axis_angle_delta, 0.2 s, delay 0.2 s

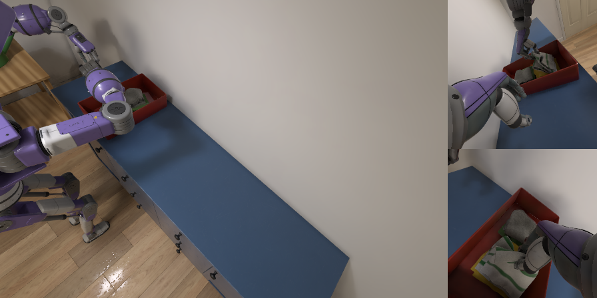R 485 36 118, -27 0 -96, 96 -1 -27, 5, tips 15 27 125, 22 47 125, 7 47 125, -10 43 56. L 523 281 174, 0 0 -100, -31 95 0, 40, tips 15 -19 124, 24 -75 125, 6 -75 125, -10 -40 66. Base. Camera 175 -805 1000, 49 26 -83, 66 -73 16

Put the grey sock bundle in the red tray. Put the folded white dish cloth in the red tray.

right position: 1.1 0.0 -0.9; rotation: 0.09 1.00 0.00 1.9; gripper: 0.0; thumb: 0.3 2.8 -0.9; index: -0.2 -1.2 -0.5; middle: -0.2 -0.9 -0.6; ring: 0.0 -0.1 0.1
left position: 0.0 0.0 0.0; gripper: 4.0; thumb: 0.0 0.0 0.0; index: 0.0 -0.1 0.0; middle: 0.0 0.0 0.0; ring: 0.0 0.0 0.0
base: 0.0 0.0 0.0
